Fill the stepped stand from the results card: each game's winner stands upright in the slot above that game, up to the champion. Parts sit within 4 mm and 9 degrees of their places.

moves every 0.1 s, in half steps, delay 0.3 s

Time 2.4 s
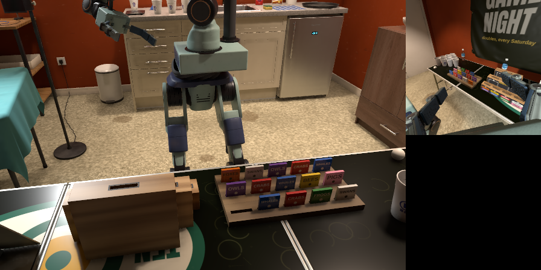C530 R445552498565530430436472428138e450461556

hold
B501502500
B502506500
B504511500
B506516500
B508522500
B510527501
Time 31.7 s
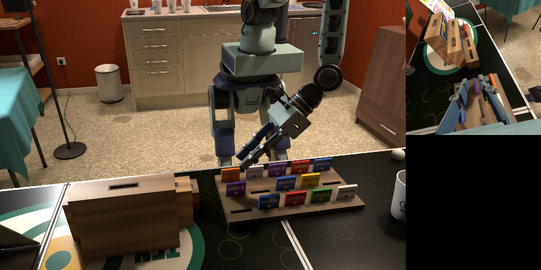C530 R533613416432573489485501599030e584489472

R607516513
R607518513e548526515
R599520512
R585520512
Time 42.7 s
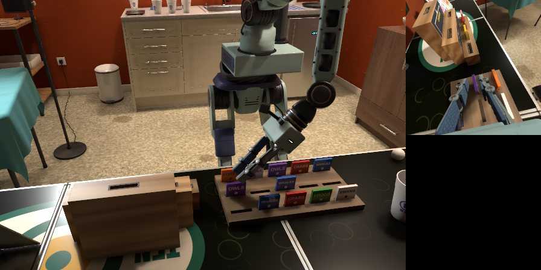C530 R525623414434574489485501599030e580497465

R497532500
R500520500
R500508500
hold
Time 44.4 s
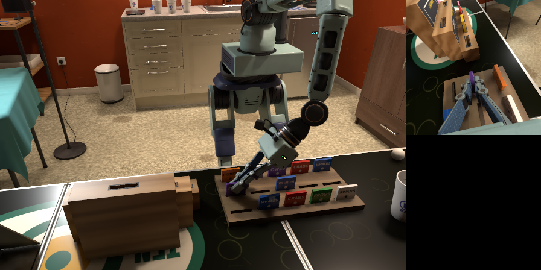C530 R522634413433573489485501599008e581505462

R446446497
R427444494
R418448493
R415452493
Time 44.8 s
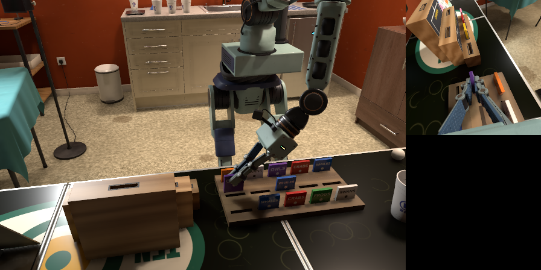C530 R518624413433573489485501599008e576496464

R412456493
R412466493
R425486492
R442510495
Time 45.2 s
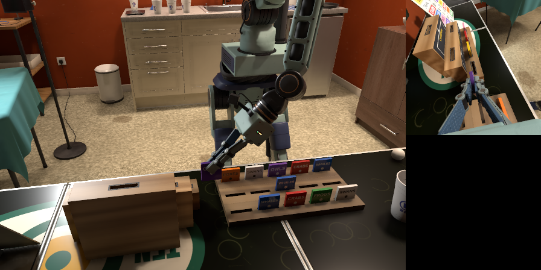C530 R500613411433574490485501599008e565489466

R465530498
R482538498
R493530499
R497516500
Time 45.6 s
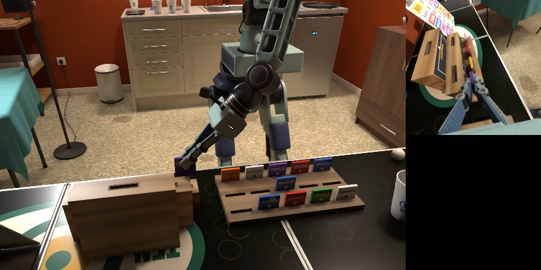C530 R485612410433574490485500599008e558491463

hold
hold
hold
R503502500499500499500
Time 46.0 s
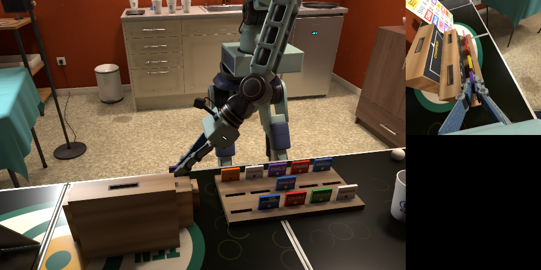C530 R483617410433573489485501599008e558495461

R504508499
R501510499
R501512499501500499500
R500512500
R500512500
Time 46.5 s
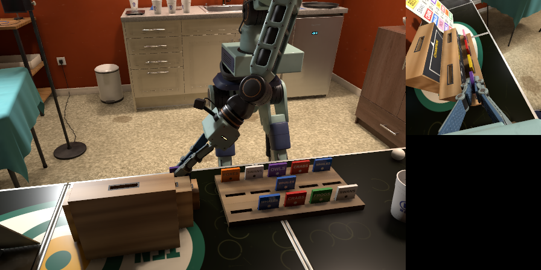C530 R484618410433574489485501599008e559496461

R500512500
R500510500
R500510500
R500510500
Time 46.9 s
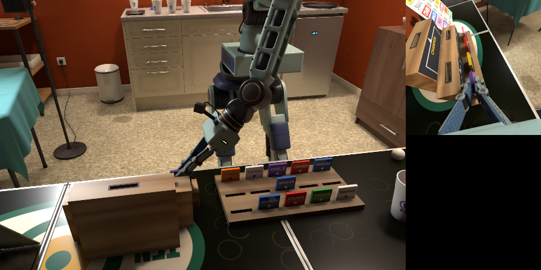C530 R484621410434574489485501599008e558498460

R500512500
R500512500
R500510500
hold
